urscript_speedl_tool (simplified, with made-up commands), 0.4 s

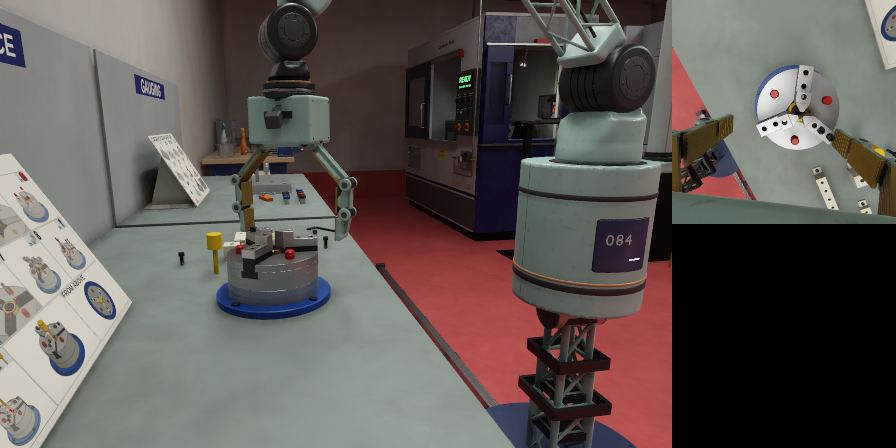R -81 199 796, -1 100 -1, -93 0 38, 176. Camera 307, 0 22 98, 100 1 0

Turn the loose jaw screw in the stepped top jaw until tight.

speedl(in_tool([0.113, 0.013, -0.001, -0.02, -0.01, 1.17]), a=5)
rq_move(0)
